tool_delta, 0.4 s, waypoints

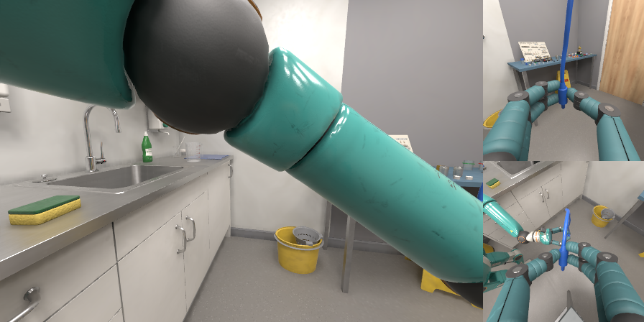R 499 -151 119, -42 71 56, 80 0 60, 6, tips 0 -12 144, 12 11 146, -12 12 146. L 411 122 269, 81 3 59, 59 9 -80, 7, tips 0 12 144, 12 -12 146, -12 -13 146. Base. Camera 241, 0 14 99, 100 0 0

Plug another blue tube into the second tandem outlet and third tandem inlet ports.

R500501501500500500494t500525486i500480491m500478490 L499499501500500500493t500474485i500521490m500521490 B463490523
